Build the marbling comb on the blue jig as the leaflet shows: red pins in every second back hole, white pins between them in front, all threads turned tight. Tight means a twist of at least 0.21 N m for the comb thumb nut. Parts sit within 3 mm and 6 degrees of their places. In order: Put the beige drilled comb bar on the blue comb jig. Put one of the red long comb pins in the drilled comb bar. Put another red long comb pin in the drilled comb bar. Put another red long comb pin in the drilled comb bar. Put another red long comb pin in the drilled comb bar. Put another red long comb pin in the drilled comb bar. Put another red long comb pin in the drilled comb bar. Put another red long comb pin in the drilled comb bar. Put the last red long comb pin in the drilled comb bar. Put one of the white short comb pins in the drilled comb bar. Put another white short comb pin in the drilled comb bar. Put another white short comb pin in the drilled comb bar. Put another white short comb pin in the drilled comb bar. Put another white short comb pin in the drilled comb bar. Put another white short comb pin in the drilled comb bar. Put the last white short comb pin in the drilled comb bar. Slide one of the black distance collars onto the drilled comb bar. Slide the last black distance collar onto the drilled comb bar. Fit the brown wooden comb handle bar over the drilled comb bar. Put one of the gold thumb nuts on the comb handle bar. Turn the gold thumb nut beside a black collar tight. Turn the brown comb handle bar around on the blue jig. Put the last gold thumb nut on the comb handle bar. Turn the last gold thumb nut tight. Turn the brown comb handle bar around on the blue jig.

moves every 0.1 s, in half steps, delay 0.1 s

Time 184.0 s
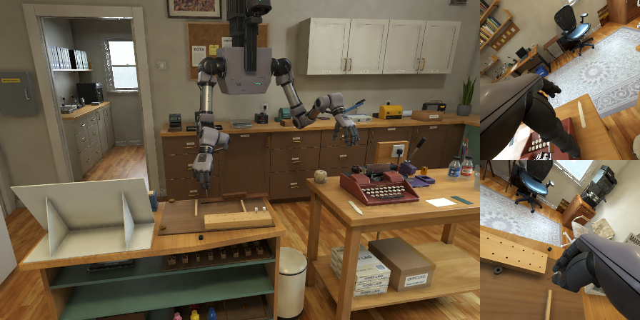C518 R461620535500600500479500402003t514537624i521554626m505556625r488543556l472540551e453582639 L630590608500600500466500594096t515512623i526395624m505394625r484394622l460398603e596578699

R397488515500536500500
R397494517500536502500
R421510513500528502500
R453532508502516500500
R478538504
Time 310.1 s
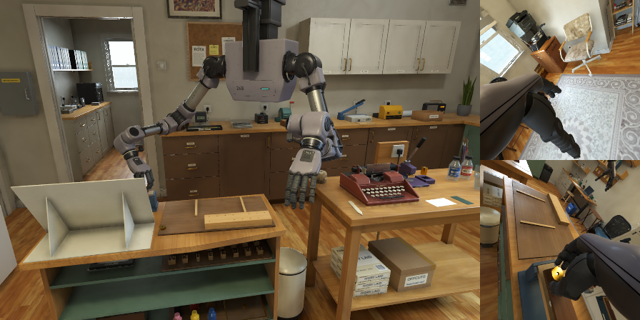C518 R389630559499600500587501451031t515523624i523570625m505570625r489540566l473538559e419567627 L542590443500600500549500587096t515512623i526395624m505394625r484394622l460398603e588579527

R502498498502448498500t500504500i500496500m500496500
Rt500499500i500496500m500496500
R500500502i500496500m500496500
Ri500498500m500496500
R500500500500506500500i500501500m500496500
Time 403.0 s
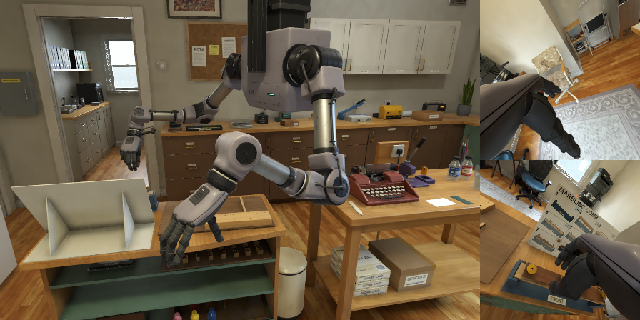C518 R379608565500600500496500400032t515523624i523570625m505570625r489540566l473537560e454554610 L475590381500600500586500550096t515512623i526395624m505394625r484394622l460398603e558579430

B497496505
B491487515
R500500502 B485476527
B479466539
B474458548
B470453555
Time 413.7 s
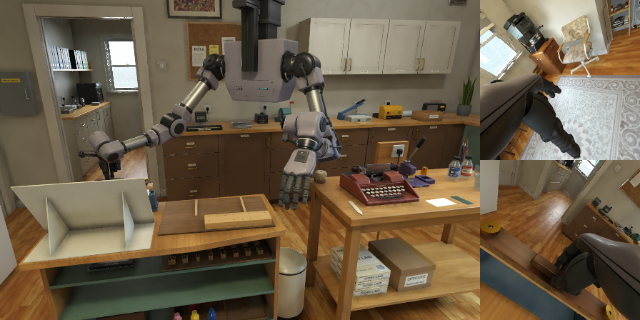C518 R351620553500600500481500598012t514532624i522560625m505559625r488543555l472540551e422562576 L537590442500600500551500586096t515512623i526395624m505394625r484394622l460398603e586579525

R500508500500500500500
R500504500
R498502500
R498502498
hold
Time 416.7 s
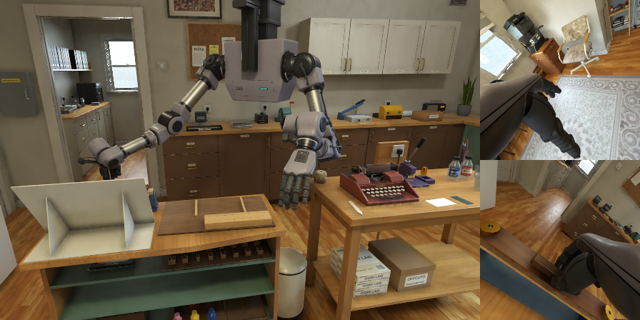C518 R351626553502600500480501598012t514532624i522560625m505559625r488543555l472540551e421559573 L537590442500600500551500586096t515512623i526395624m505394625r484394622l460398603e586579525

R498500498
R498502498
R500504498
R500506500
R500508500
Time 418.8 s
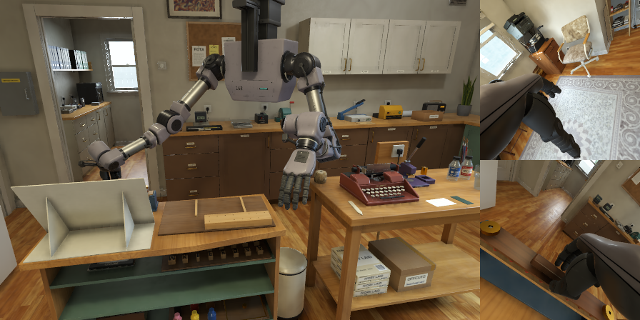C518 R351629553502600500480501598032t515523624i523570625m505570625r489541560l473538554e421558571 L537590442500600500551500586096t515512623i526395624m505394625r484394622l460398603e586579525

Rt500490500i501511500m500511500r500500504l500500504
Rr500500503
Rl500500501
Ri500501500
hold
hold
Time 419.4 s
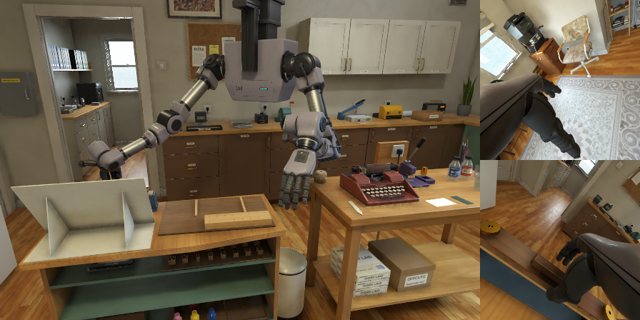C518 R351629553502600500480501598056t515511624i524582625m505582625r489540566l473538559e421558571 L537590442500600500551500586096t515512623i526395624m505394625r484394622l460398603e586579525

R500498500
R500494500t500503500i500498500m500498500
R500474500t500506500i500495500m500495500
R500458500502496500500t500505500
R498454500500484500500t500505500i500498500m500498500
R500456500500474500500t501514498i499493499m500493498r500500498l500500498
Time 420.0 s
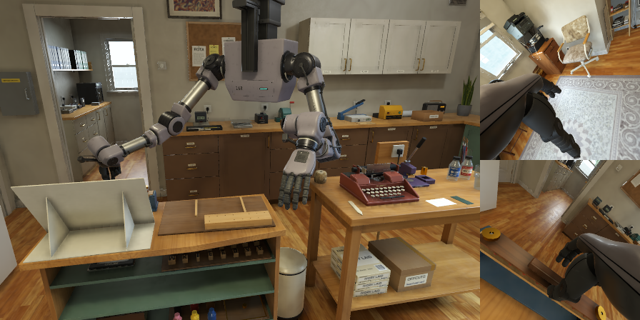C518 R351623553502600500477500597047t515516624i523578625m505578625r489540566l473538559e422560573 L537590442500600500551500586096t515512623i526395624m505394625r484394622l460398603e586579525

R502462502500468500500t500501500i500499500m500498500r500499500l500499500
R502466500500466500500t500497500m500500501
R500468500500466502500m500503501r500500501
R500468500500466502500l500500501
R500468500500466500500
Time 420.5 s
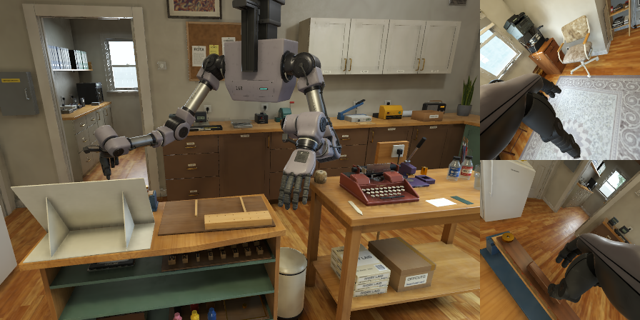C518 R351613553500600500450500586044t515518624i523577625m505576625r489540566l473537559e426568583 L537590442500600500551500586096t515512623i526395624m505394625r484394622l460398603e586579525

R500466500500466500500
R500468500500466500500
R500470500500468500500
R500480500498474500500
R500492500498480500500
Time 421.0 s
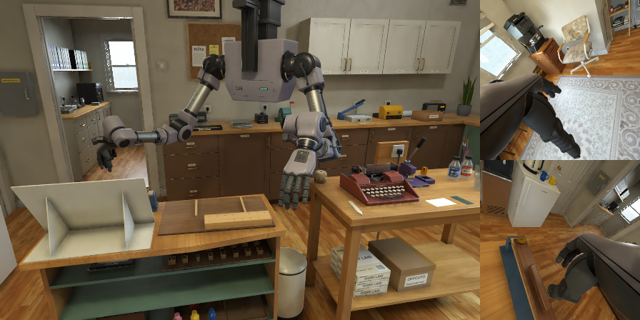C518 R351604553500600501426500567045t515517624i523577625m505577625r489540566l473537560e427572591 L537590442500600500551500586096t515512623i526395624m505394625r484394622l460398603e586579525

hold
hold
R500498500500500500500
hold
R500500500
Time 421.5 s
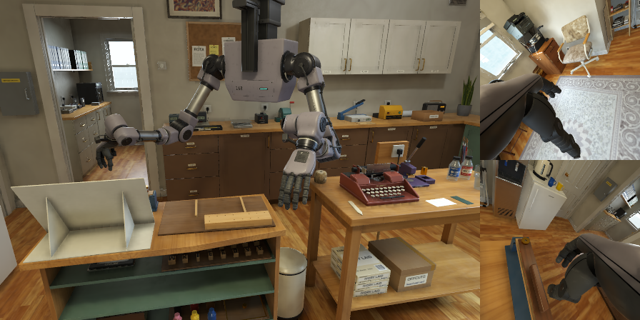C518 R351604553500600500421500562045t515517624i523577625m505577625r489540566l473537560e428573594 L537590442500600500551500586096t515512623i526395624m505394625r484394622l460398603e586579525

hold
hold
hold
hold
hold
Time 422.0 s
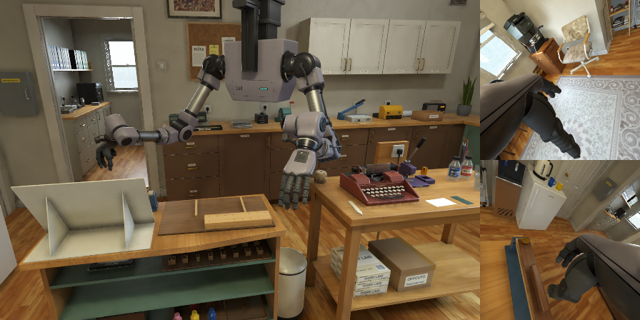C518 R351604553500600500421500562045t515517624i523577625m505577625r489540566l473537560e428573594 L537590442500600500551500586096t515512623i526395624m505394625r484394622l460398603e586579525

hold
hold
hold
hold
hold
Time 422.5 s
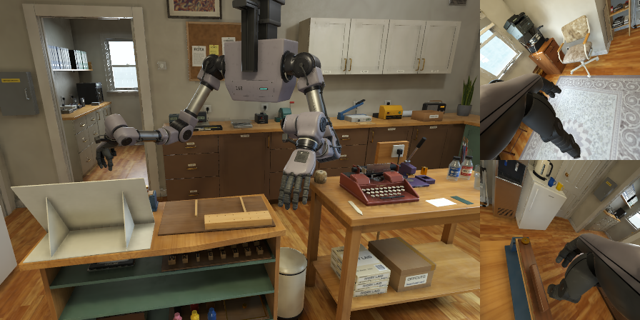C518 R351604553500600500421500562045t515517624i523577625m505577625r489540566l473537560e428573594 L537590442500600500551500586096t515512623i526395624m505394625r484394622l460398603e586579525

done
